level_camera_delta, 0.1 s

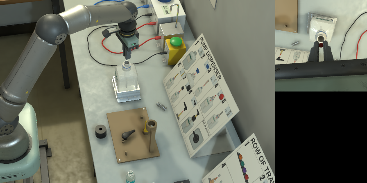R -8 1313 1340, 0 100 0, -47 0 88, 10. Base. Camera 1529, 2 75 66, 100 -3 0

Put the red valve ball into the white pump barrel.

R500502500500500500491 B500500500
